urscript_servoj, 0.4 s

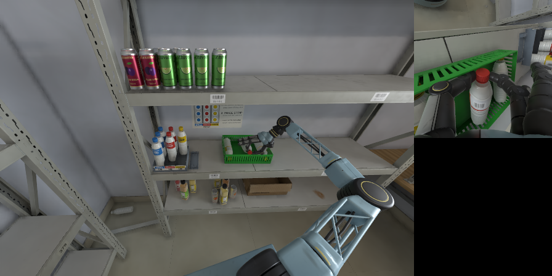R joints 81 87 100 86 -50 85 -58, 679 -314 1027, 16 63 -76, 36 68 64, 22, tips 0 -25 175, 30 106 171, 0 21 177, -30 103 173. Torso joints 482. Base. Head -15 34. Camera 26 179 1652, 80 -22 -56, -27 -96 0
servoj([1.4174, 1.5182, 1.7453, 1.5014, -0.8733, 1.4885, -1.0187])
rq_move(218)
set_thumb([0.000, -0.025, 0.175])
set_index([0.030, 0.106, 0.171])
set_middle([0.000, 0.021, 0.177])
set_ring([-0.030, 0.103, 0.173])
set_torso([0.482])
set_base([0.000, 0.000, 0.0000])
set_head([-0.2701, 0.5947])

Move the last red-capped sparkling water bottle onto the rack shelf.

servoj([1.5124, 1.5640, 1.7990, 1.5667, -0.8008, 1.3316, -0.8255])
rq_move(242)
set_thumb([0.000, 0.006, 0.162])
set_index([0.030, 0.098, 0.176])
set_middle([0.000, -0.023, 0.153])
set_ring([-0.030, 0.108, 0.170])
set_torso([0.480])
set_base([0.000, 0.000, 0.0002])
